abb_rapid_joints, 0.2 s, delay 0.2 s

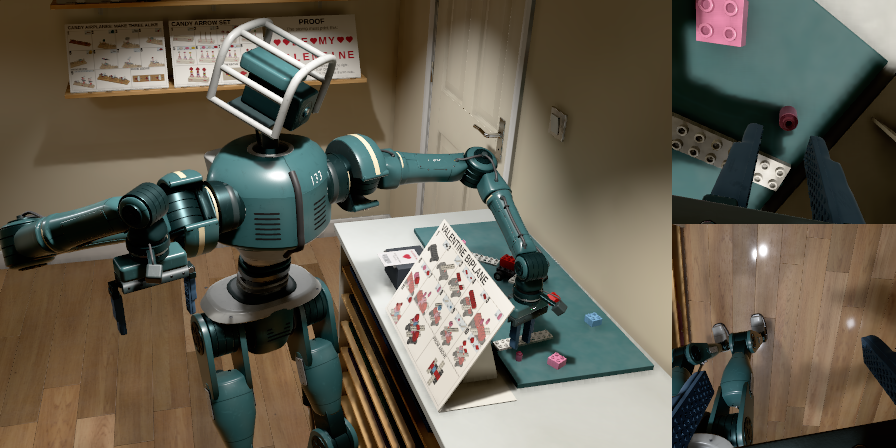R joints 133 80 -102 114 -70 115 -141, 331 -381 417, 0 0 -100, -2 -100 0, 110. L joints 71 79 -99 92 84 -62 17, 386 481 69, 0 0 -100, 4 -100 0, 32. Torso joints 471. Base. Camera 1366 -686 1136, -75 48 -46, 53 85 1
T_ROB_R: MoveAbsJ [133.3,80.1,-101.8,114.1,-69.6,114.6,-141.2], vmax, fine, tool0;
T_ROB_R: g_MoveTo 110.0;
T_ROB_L: MoveAbsJ [70.7,79.0,-98.8,92.3,84.5,-62.4,17.2], vmax, fine, tool0;
T_ROB_L: g_MoveTo 32.4;
Set_torso [471.0];
Set_base [0.0,0.0,0.0];

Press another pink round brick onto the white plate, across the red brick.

T_ROB_L: MoveAbsJ [69.6,77.9,-99.0,91.5,84.3,-61.0,17.4], vmax, fine, tool0;
Set_base [0.0,-0.1,0.0];
